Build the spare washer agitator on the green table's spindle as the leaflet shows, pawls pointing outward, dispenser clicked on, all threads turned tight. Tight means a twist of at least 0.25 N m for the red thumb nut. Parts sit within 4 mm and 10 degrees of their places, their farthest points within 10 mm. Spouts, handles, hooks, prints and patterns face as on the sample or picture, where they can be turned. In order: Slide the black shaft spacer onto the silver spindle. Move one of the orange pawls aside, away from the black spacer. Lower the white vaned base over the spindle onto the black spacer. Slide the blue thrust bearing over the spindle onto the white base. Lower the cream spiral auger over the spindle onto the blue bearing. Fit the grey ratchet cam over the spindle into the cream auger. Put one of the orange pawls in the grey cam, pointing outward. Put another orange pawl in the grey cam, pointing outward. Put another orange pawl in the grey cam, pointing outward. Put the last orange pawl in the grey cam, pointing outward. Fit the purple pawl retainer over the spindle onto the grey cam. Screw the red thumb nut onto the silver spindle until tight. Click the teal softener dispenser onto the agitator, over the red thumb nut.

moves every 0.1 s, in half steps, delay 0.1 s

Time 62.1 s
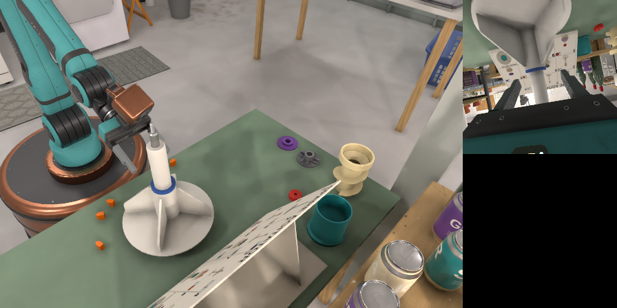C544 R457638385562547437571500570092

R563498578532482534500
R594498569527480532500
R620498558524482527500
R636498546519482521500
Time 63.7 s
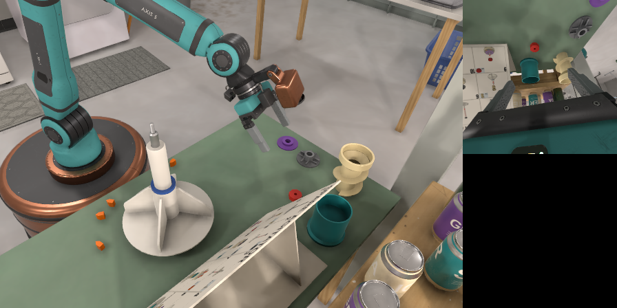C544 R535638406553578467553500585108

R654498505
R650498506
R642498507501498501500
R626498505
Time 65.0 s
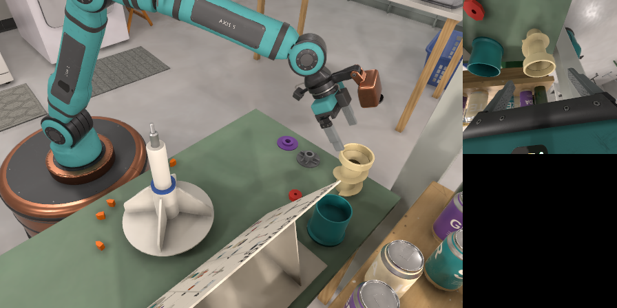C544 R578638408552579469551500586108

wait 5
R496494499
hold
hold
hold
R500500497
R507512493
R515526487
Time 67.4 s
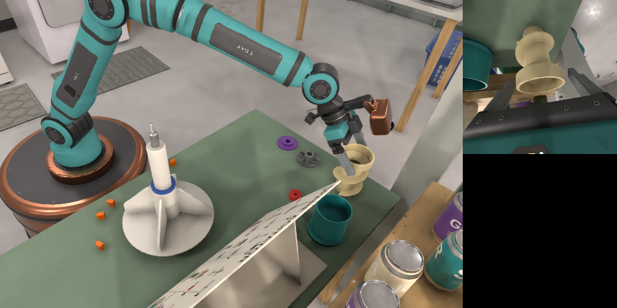C544 R587653401552579469551500586108

hold
R499496501500500500496
R497496500
R497496500500500500496
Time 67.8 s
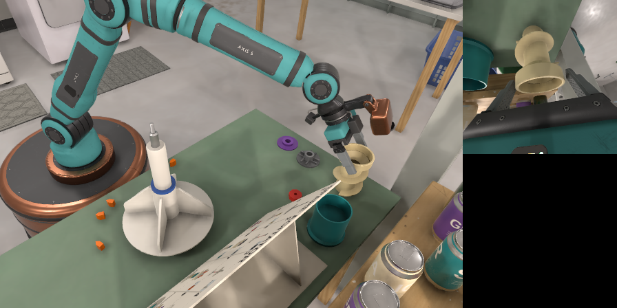C544 R588653401552579469551500586100

hold
R497498500500500500496
hold
R497498500501500499496
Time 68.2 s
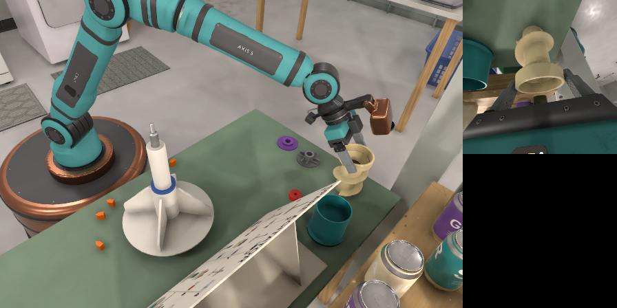C544 R588653401552579469551500586092

hold
R499496499500500500496
R499496499500500500500
R499496499500500500496
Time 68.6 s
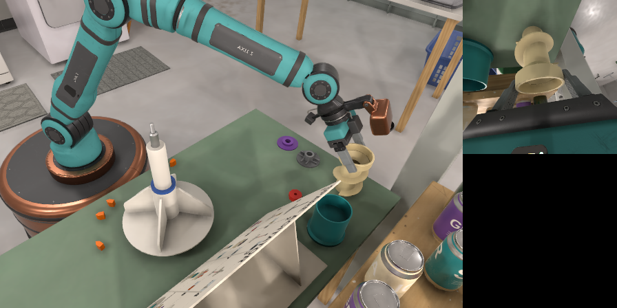C544 R588653401552579469551500586085

hold
hold
R497496500
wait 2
R497476500
R493454499
R477420495
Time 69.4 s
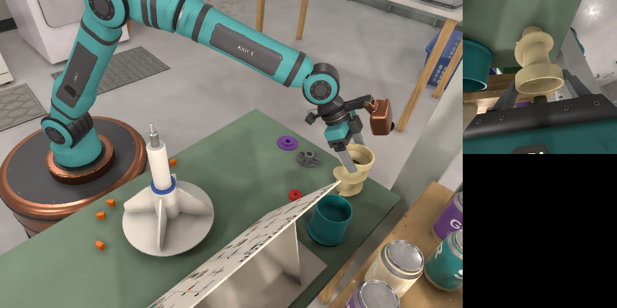C544 R588653401552580469551500586085

R456398491
R429384484
R409384479
R396386475
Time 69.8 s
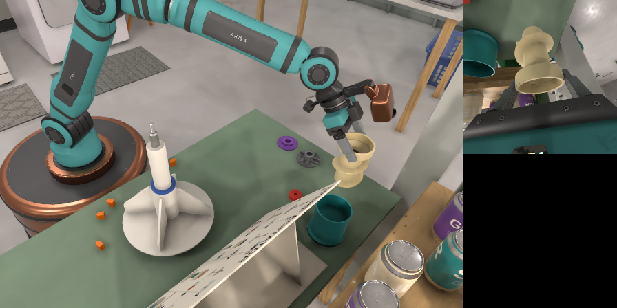C544 R583641400552579469551500586085

R388392472
R385394472
R384396473
R382394472
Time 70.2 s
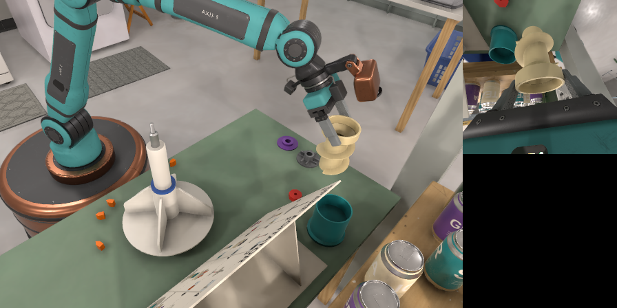C544 R567624396552579469551500586085

R382396472500502500500
R382396472
R384394473
R384396473500502500500
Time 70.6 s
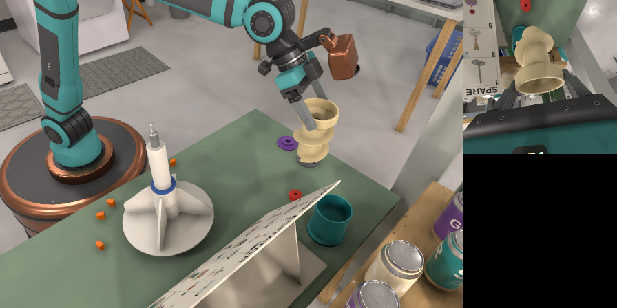C544 R550609392552579469551500586085

R384396473
R384396470499504501500
R384396470
R382398472499504501500
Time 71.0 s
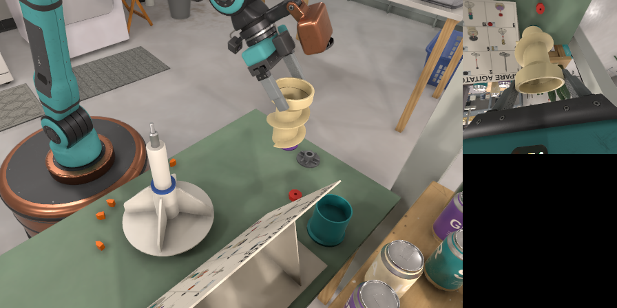C544 R532593387552579469552499585085

R381400473500506500500
R377404472
R374410469500506500500
R367418468500506500500
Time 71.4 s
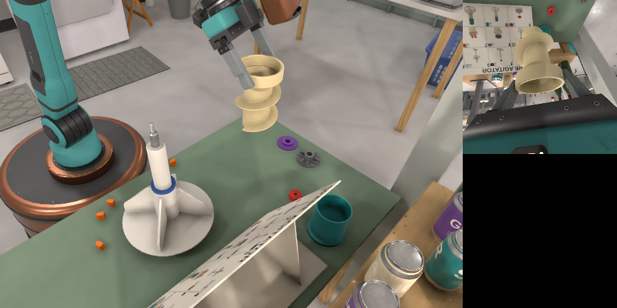C544 R515579382551580467554500584085

R364428468500508500500
R358444468500510500500
R357458467500510500500
R361480468499510501500
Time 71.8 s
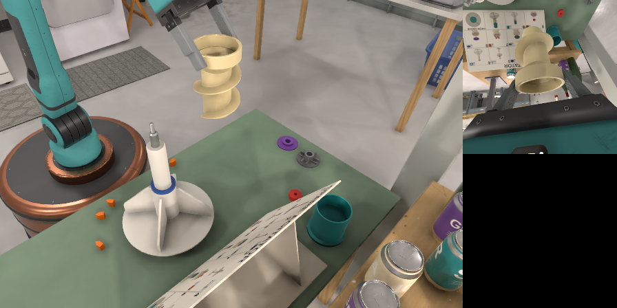C544 R494567377550580466557499582085

R371496469499510501500
R392508476499510501500
R416514480
R442512488500506500500
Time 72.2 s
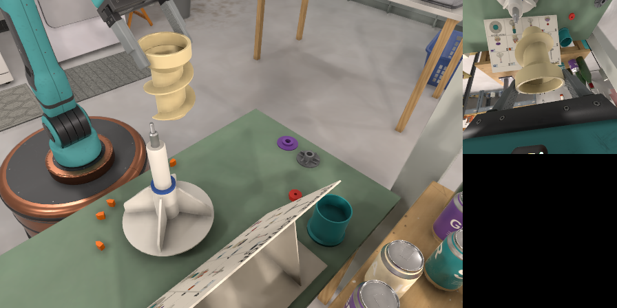C544 R474566372548579463561500579085

R463512492
R477506497
hold
hold
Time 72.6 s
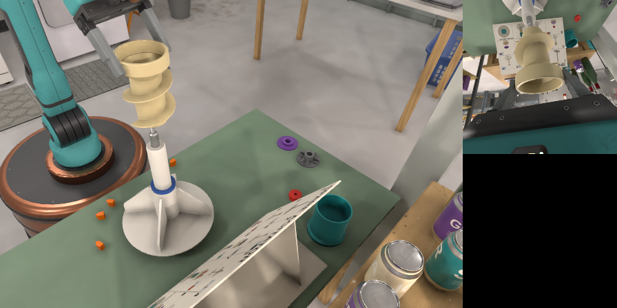C544 R467568370547580462563500577085

hold
R499496501
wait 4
R500498506
hold
hold
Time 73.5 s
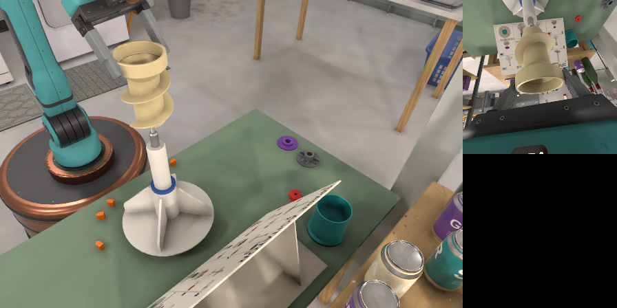C544 R467568370547580462563500577085

hold
hold
R499512501
R497532503501500501500
R497554503
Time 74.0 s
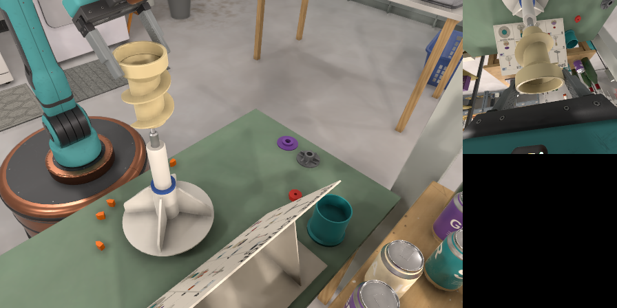C544 R467569370547580462563500577085

R499568504
R499570504
R500564503
R499550501
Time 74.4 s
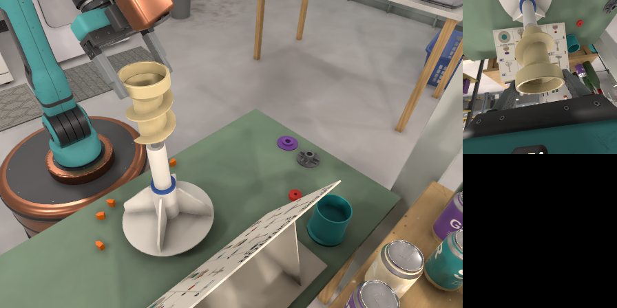C544 R467579370547580462563500577085

R499536501
R497526503
R497524503
R497532503
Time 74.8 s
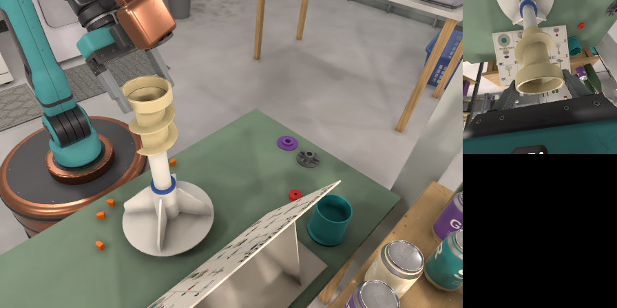C544 R467585370546580462563500577085

R499546501
R500564503
R500578503
R500588503
